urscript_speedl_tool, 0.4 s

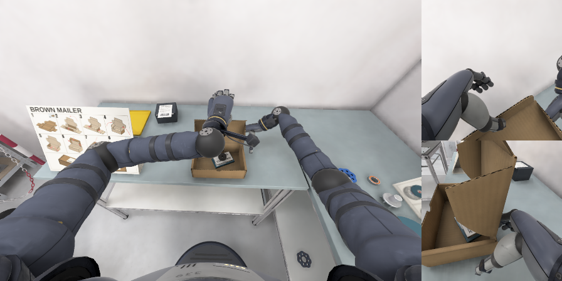R 145 556 443, -26 87 -43, -85 0 52, 92, tips 15 -6 125, 21 100 126, 4 100 125, -13 101 121, -28 100 104. L 63 333 430, 19 70 69, -13 71 -69, 72, tips 15 -4 124, 21 -90 126, 4 -91 125, -13 -90 121, -28 -104 102. Base. Head 1 49. Camera 1468, 0 76 65, 100 0 0

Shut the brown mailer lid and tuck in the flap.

speedl(in_tool([0.000, 0.000, 0.000, 0.00, 0.00, 0.00]), a=5) # right
rq_move(11) # right
set_thumb([0.000, 0.000, 0.000]) # right
set_index([0.000, 0.000, 0.000]) # right
set_middle([0.000, 0.000, 0.000]) # right
set_ring([0.000, 0.000, 0.000]) # right
set_little([0.000, 0.000, 0.000]) # right
speedl(in_tool([0.016, -0.067, -0.018, -0.20, 0.18, 0.07]), a=5) # left
rq_move(73) # left
set_thumb([0.000, 0.000, 0.000]) # left
set_index([0.000, 0.000, 0.000]) # left
set_middle([0.000, 0.003, 0.001]) # left
set_ring([0.000, 0.000, 0.000]) # left
set_little([0.001, 0.032, 0.015]) # left
set_base([0.000, 0.000, 0.000])
set_head([0.00, 0.00])
